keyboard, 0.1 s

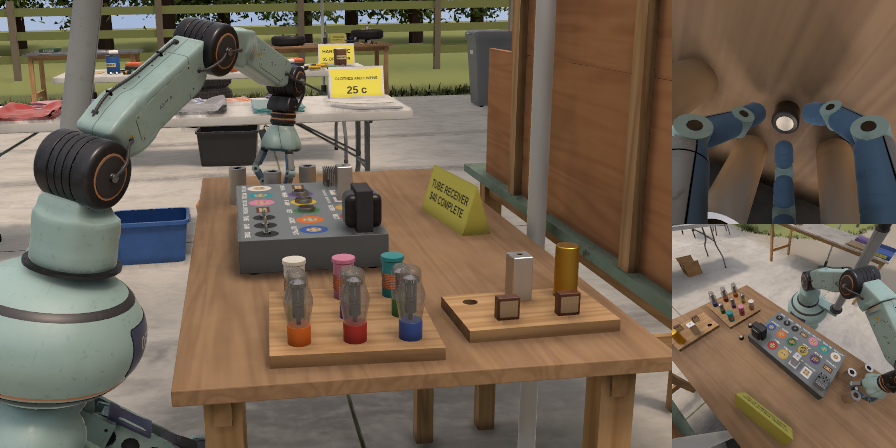R -146 427 1948, -10 99 -8, 99 11 5, 36, tips 0 -26 147, 23 13 147, -22 13 147. Base. Camera 459, 0 26 97, 100 2 0

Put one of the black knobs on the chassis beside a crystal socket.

> f1 w1 x6 index -1 -1 -1
